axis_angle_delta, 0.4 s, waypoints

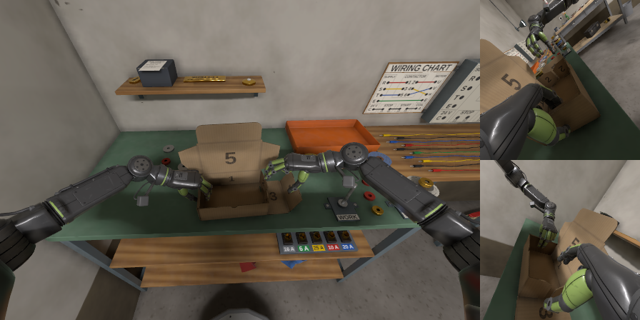R 479 -151 126, -1 48 -88, 32 83 45, 76, tips 15 2 125, 23 92 126, 6 95 125, -10 40 67, -21 39 60. L 487 116 49, 4 -29 -96, -8 95 -29, 26, tips 15 -26 124, 24 -67 125, 6 -67 125, -10 -41 66, -22 -39 59. Base. Camera 103 -4 595, 72 -3 -69, -5 -100 0

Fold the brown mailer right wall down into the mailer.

right position: 2.0 -4.7 -0.7; rotation: -0.70 -0.27 0.67 16.1; gripper: 4.6; thumb: -0.1 1.6 0.0; index: 0.0 -1.5 0.0; middle: 0.0 -1.8 0.0; ring: 0.0 0.0 0.0; little: 0.0 0.0 0.0
left position: -0.1 0.1 -0.6; rotation: 0.60 0.60 -0.53 0.9; gripper: 2.6; thumb: 0.0 0.0 0.0; index: 0.0 0.0 0.0; middle: 0.0 0.0 0.0; ring: 0.0 0.1 0.3; little: 0.0 0.0 0.0
base: 0.0 0.0 0.0
